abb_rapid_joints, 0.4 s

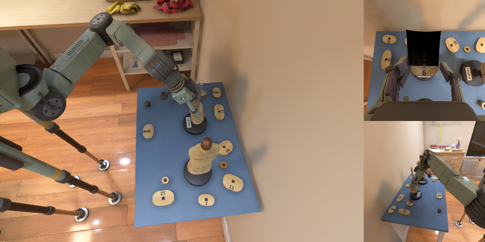R joints -35 100 76 117 102 82 120, 725 -223 940, 48 -20 -85, -39 -92 0, 73. Torso joints 603. Base. Camera 465 -552 1518, 26 44 -86, 87 -49 1
MoveAbsJ [-35.3,99.9,75.9,116.7,101.9,82.2,119.7], vmax, fine, tool0;
g_MoveTo 73.4;
Set_torso [603.1];
Set_base [0.0,0.0,0.0];

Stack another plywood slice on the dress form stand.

MoveAbsJ [-35.7,100.2,75.4,117.4,101.4,82.6,119.2], vmax, fine, tool0;
g_MoveTo 78.8;
Set_base [-0.1,0.1,0.0];
